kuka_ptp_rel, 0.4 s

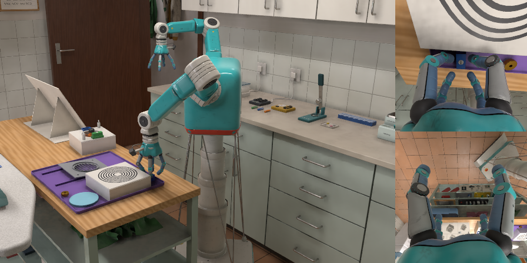R joints -1 126 15 113 -52 86 117, 326 -419 288, 0 0 -100, 0 100 0, 126, tips 0 -73 123, 72 0 123, 0 72 123, -72 0 123. L joints 39 121 -75 137 -93 48 37, 214 480 40, 0 0 -100, 99 11 0, 39, tips 0 26 123, 26 0 123, 0 -26 123, -26 0 123. Torso joints 455. Base. Camera -88 1948 710, 8 -94 -32, -100 -9 1

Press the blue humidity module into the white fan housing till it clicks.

L: PTP_REL {A1 -0.58, A2 -1.76, A3 -0.37, A4 -2.28, A5 -0.43, A6 -0.44, A7 -0.70}
L: GRIP(39.0)
